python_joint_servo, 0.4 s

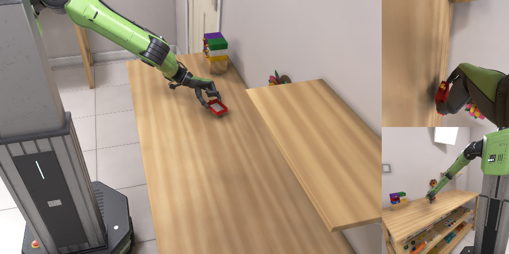R joints -33 54 73 -81 64, 58 -688 37, -79 -29 -54, 33 -94 2, 32, tips 15 15 124, 15 79 125, 6 44 65, -10 41 58. Torso joints 770. Base. Camera -1057 -337 895, 74 -17 -65, -23 -97 -1
arm.servo_j([-0.578, 0.943, 1.274, -1.410, 1.116])
arm.gripper.move(0.032)
arm.move_thumb(0.015, 0.015, 0.124)
arm.move_index(0.015, 0.079, 0.125)
arm.move_middle(0.006, 0.044, 0.065)
arm.move_ring(-0.010, 0.041, 0.058)
torso.move(0.770)
base.move(0.000, 0.000, 0.000)

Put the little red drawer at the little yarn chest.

arm.servo_j([-0.593, 1.016, 1.462, -1.322, 0.942])
arm.gripper.move(0.017)
arm.move_thumb(0.015, 0.021, 0.123)
arm.move_index(0.015, 0.072, 0.125)
arm.move_middle(0.006, 0.045, 0.064)
arm.move_ring(-0.010, 0.043, 0.057)
